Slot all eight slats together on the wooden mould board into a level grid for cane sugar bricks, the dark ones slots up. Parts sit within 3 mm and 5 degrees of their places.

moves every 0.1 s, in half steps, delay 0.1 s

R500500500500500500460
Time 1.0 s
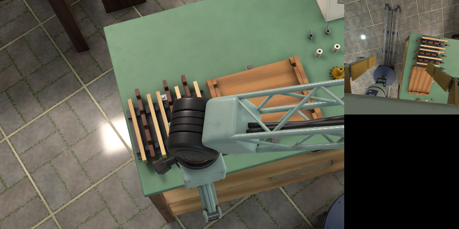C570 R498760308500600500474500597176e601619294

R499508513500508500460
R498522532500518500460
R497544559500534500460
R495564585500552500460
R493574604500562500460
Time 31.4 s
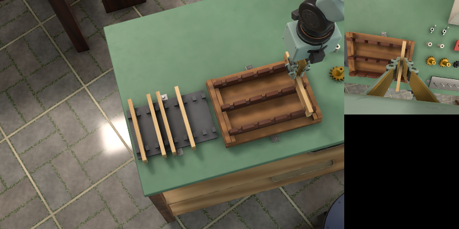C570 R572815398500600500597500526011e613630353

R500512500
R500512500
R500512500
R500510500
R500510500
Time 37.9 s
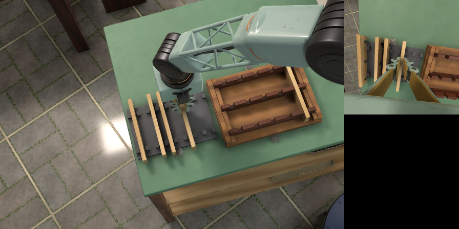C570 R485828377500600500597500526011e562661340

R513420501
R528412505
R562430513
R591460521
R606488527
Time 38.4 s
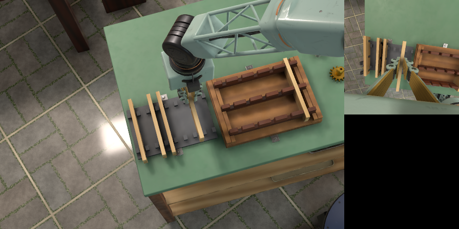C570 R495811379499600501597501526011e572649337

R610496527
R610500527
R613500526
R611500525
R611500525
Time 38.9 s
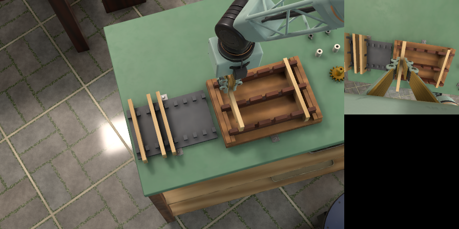C570 R527810387498600500597502526011e593636342

R610500527
R610502527
R603510524
R591518521
R563524516
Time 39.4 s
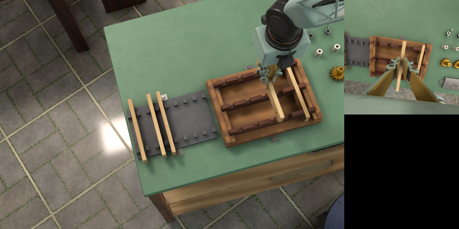C570 R555811393498600500597502526011e607630348

R536524508
R514518504
hold
hold
hold
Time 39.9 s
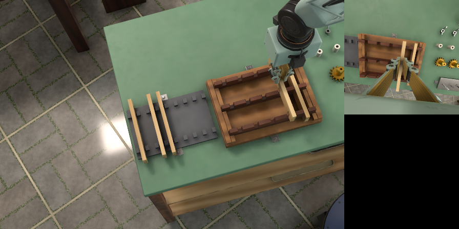C570 R560815394500600500597500526011e606631350

hold
R500504500
R500508500
R500510500
R500510500
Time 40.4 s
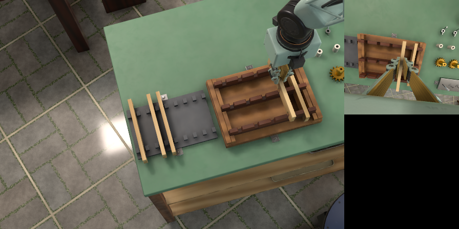C570 R560816394500600500597500526011e606632351

R500512500
R500512500
R500512500
R500510500
R500510500
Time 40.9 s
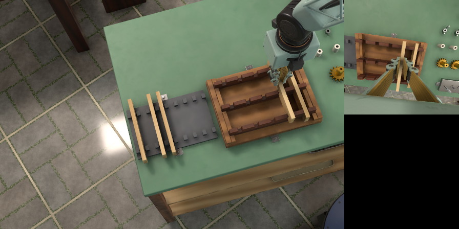C570 R560819395500600500597500526011e604634352

R500510500
R500512500
R500512500
R500510500
R500512500
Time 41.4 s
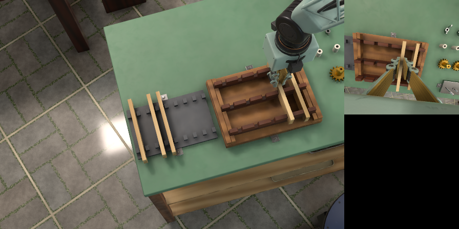C570 R560823395500600500597500526011e602636354

R500512500
R500512500
R500510500
R500510500
R500508500
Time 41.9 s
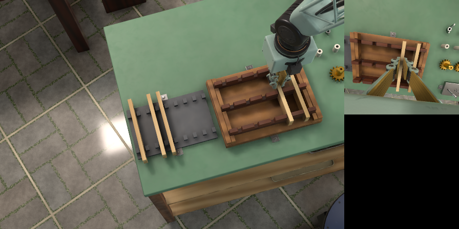C570 R560826395500600500597500526011e601638355

hold
hold
R500500500500500500510
R500500500500500500507
hold
hold
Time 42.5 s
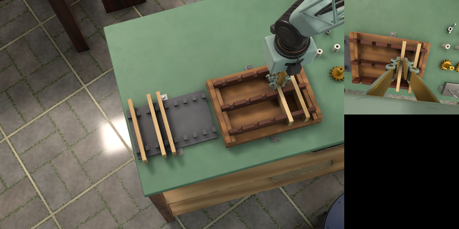C570 R560826395500600500597500526018e601638356

hold
hold
R501476498
R494454498
R457448488
R411460480
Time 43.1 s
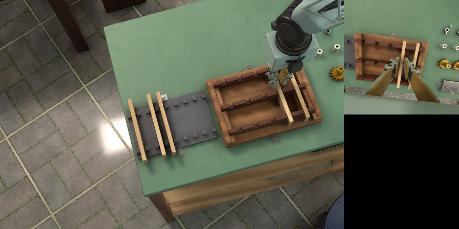C570 R556818394499600500597501526018e603634351

R381478474
R373492471
R372502470
R371502467
R370502469
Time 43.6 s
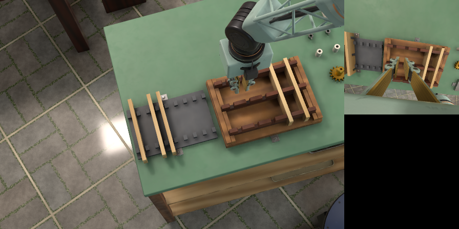C570 R527815387502600500597498526018e590639345

R370504469
R372502470
R372502470
R372504470
R374510469
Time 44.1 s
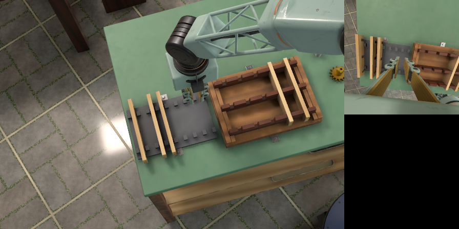C570 R493815379502600500597498526018e572651339

R392524474
R415542480
R449546487
R476538494
R494520500
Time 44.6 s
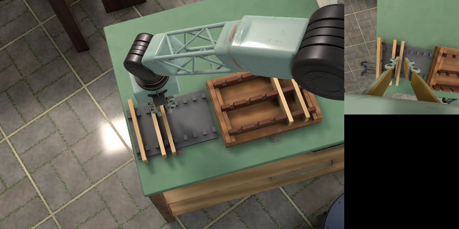C570 R471823373502600500597498526018e556666336

hold
hold
R498514499
R498528499
R500528500
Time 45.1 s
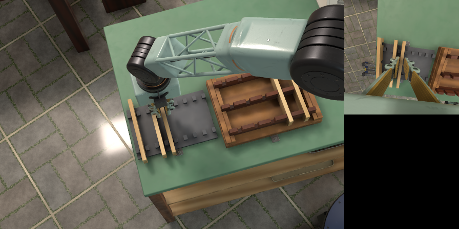C570 R470827373500600500597500526018e554669336

R500516500
hold
R500504500
hold
R500500500500500500482
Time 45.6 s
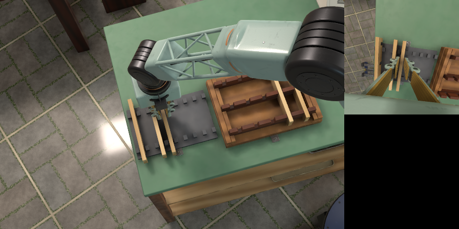C570 R470829373500600500597500526018e554670337

hold
R500502500
hold
hold
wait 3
R500482500
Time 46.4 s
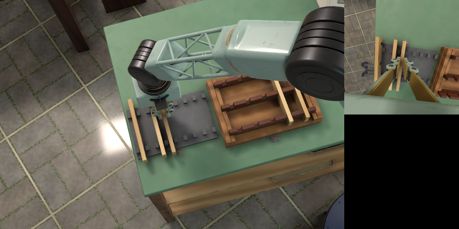C570 R470829373500600500597500526011e554670337

R502456501
R510422502
R523406507
R561424515
R597456523
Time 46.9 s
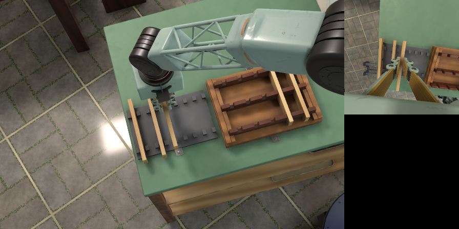C570 R474813374499600501597501526011e560660335

R615484526
R621494527
R621500527
R620500529
R620500529
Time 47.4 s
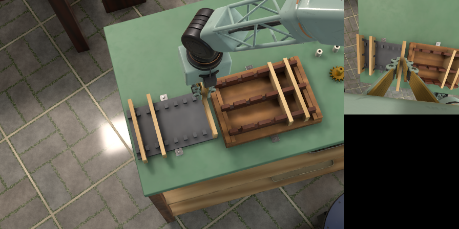C570 R508809382498600500597502526011e583642339

R621500527
R619500526
R617502525
R603512524
R583520520
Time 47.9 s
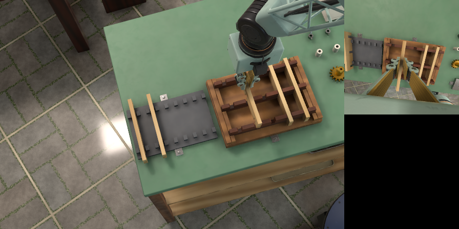C570 R537810388498600500597502526011e596634343

R554524512
R527524507
R510516502
hold
hold
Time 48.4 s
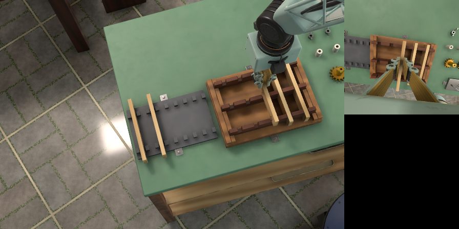C570 R547815391500600500597500526011e600634347

hold
hold
R502504501
R502508501
R500510500
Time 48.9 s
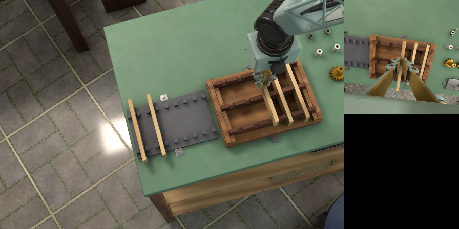C570 R547816391500600500597500526011e599634348

R500510500
R500512500
R500512500
R500510500
R500510500
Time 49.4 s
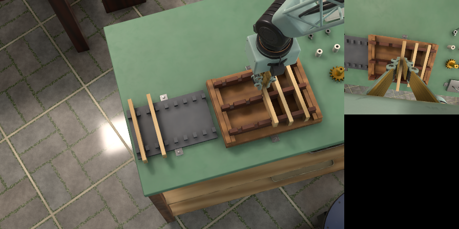C570 R547818391500600500597500526011e598636349

R500512500
R500512500
R500510500
R500510500
R500512500
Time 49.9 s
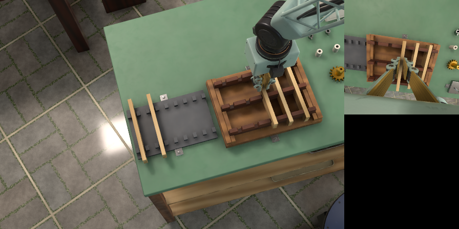C570 R547822391500600500597500526011e596638350

R500512500
R500510500
R500510500
R500512500
R500512500
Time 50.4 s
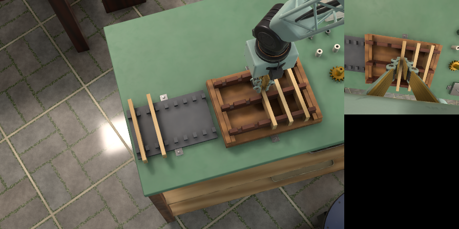C570 R547824391500600500597500526011e595639351

R501508498
R501504498
hold
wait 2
R500500500500500500510
R500500500500500500507
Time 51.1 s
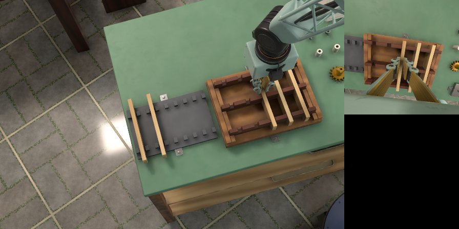C570 R547826391500600500597500526011e594640352

hold
hold
hold
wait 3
R500478500
R494458500
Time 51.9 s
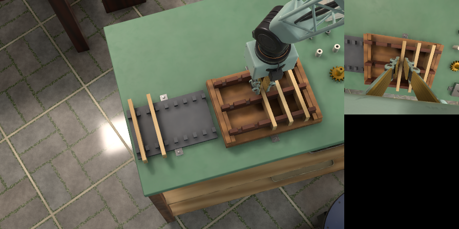C570 R547826391500600500597500526018e594640352

R458448491
R418458483
R390476473
R382492472
R377502472
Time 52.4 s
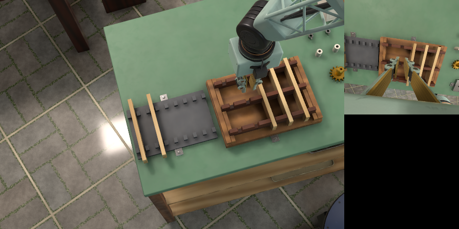C570 R532815387500600500597500526018e591638345

R378502470
R376502470
R375502471
R375502471
R378502470
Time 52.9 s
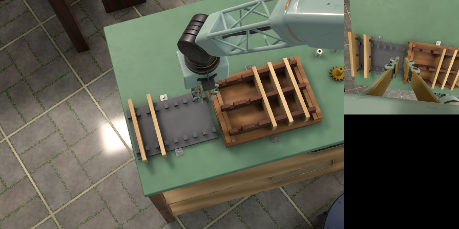C570 R496815379502600500597498526018e570652338

R378506470
R380510471
R399526477
R423542483
R454544491
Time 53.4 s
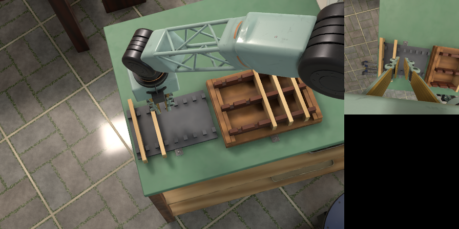C570 R467818372503600500597497526018e553669334

R478536495
R494518498
hold
hold
hold
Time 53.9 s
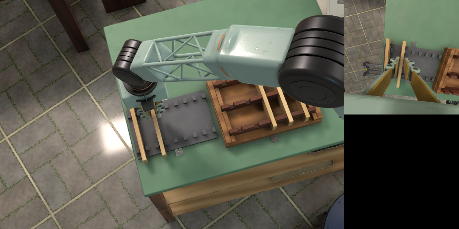C570 R463825371501600500597499526018e551672335

R499514502
R499526502
R499528502
R500518500
hold
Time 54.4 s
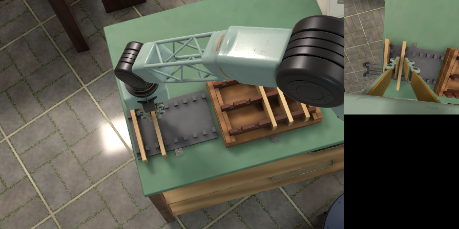C570 R463829371500600500597500526018e550674335

hold
hold
R500500500500500500482
R500502500
hold
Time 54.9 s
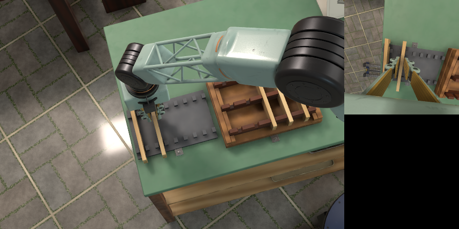C570 R463829371500600500597500526015e550674335

hold
hold
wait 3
R500478500
R504450500
R518416503
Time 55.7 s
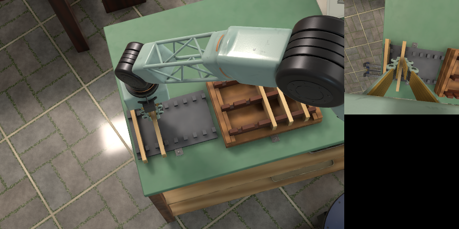C570 R463825371500600500597500526011e552671335

R537404509500500500500
R575426518
R607462523
R625490529
R631496529
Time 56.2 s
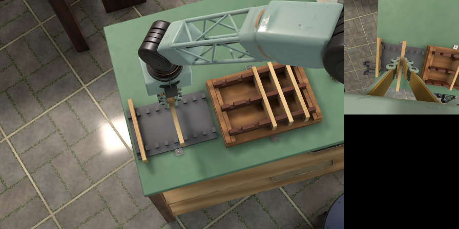C570 R485810376497600501597502526011e570651335

R630500531
R630500531
R630500531
R627502529
R613510526
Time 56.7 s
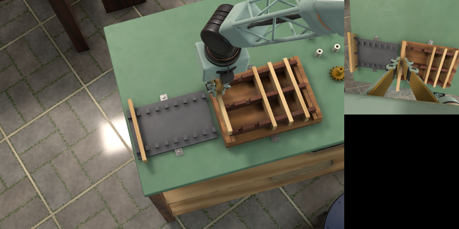C570 R516810384497600500597503526011e585640340

R595518521
R564524514
R534524508
R514518504
hold
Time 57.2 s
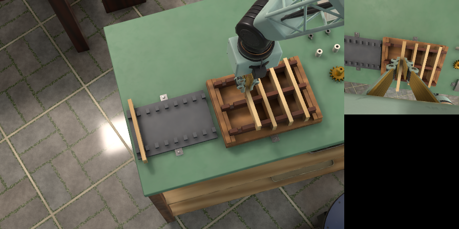C570 R534815388499600500597501526011e593637345

hold
hold
hold
R500504500
R500508500502502501500
R500510500
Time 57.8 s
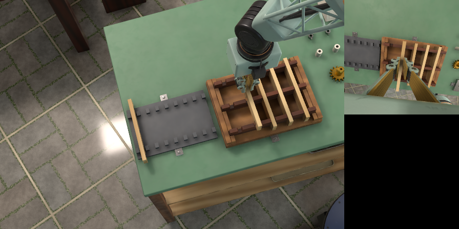C570 R534815388500600500597500526011e593637345

R501510498
R498510499
R498512499
R500510500
R502510501
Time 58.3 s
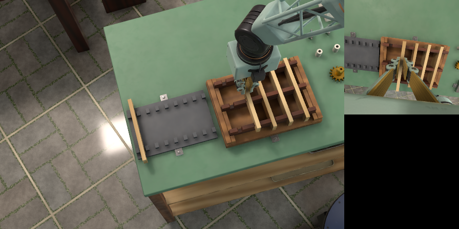C570 R534818387500600501597500525011e591638346

R500510500
R500512500
R500512500
R500512500
R500512500
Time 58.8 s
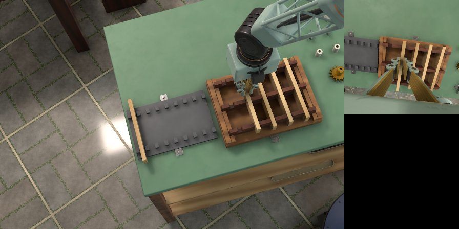C570 R535821387500600501597500525011e589640347

R500512500
R500510500
R500510500
R500512500
R500512500
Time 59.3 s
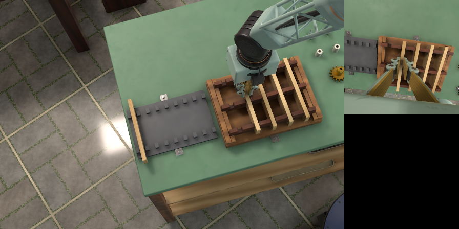C570 R534825388500600501597500525011e588642348

R500510500
hold
hold
R500480500
R500460500
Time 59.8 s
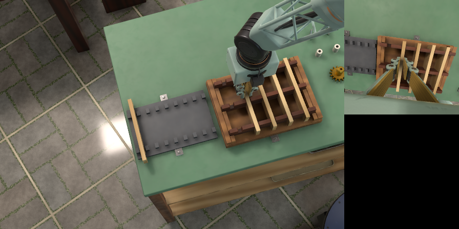C570 R534826388500600501597500525011e587643349

R501460498
R500478500502500501500
R500490500
R501488498
R498486499503500499500
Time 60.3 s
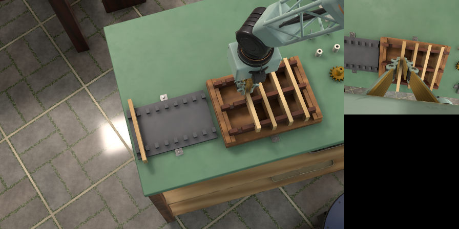C570 R535819387499600502597501525011e591638345

R498486499
R501486498
R501488498502500501500
hold
R500498500
